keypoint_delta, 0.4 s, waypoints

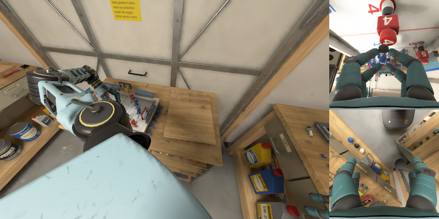R 367 314 -58, 0 100 0, -60 0 80, 112, tips 19 -66 131, 19 66 131, -19 66 131, -19 -66 131. L -306 507 483, 58 77 -27, 42 1 91, 18, tips 18 16 131, 19 -18 131, -19 -13 130, -19 11 130. Base. Head 53 50. Camera 603, 0 77 64, 100 0 0

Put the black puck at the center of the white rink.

R500500500499500500499500500 L501528500493502488504502514t500497499i500505499m500499500r500499500 B500500500 E499500
